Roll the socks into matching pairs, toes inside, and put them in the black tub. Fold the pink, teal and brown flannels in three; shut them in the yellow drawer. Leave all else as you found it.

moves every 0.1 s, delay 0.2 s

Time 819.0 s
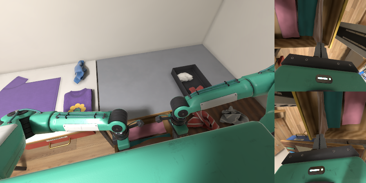C554 R551662292508594466479535591002e631572319 L487662277509594466522465409002e390609291 E488554

hold
hold
hold
hold
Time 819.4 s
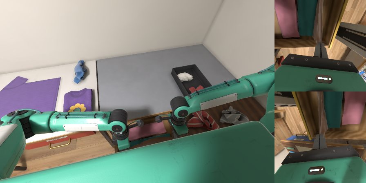C554 R551662292508594466479535591002e631572319 L487662277509594466522465409002e390609291 E488554

hold
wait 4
R500502496 L500502497
R501504494 L500504494
R502504492 L501505493
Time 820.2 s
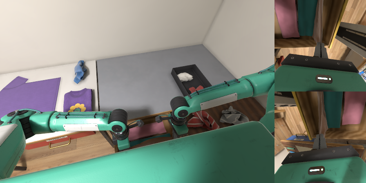C554 R551662292508594466479535591002e631572319 L487662277509594466522465409002e390609291 E488554

R501504492 L501505493
R501505492499500500500 L501506492
R501505492 L501506491499500500500
R501505492499500500500 L502505491
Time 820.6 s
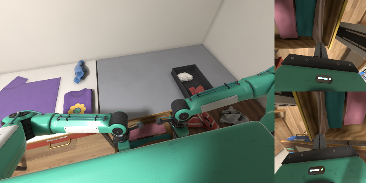C554 R551664290508594466478535591002e631573318 L488664275509593466522465409002e390610290 E488554

R501505492 L502505490499500500500
R502505491499500499500 L502505490498500499500
R502505490498500499500 L501505489498500499500
R501506490497500499500 L501506489498500499500
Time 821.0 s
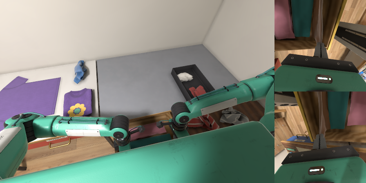C554 R552666287508593465478536591002e631575318 L488667272509593465522464409002e391613289 E488554

R501507490 L502507488498500499500
R502508489498500500500 L503509488498500500500
R502510487 L503511487
R502512488499500500500 L503513487499500500500
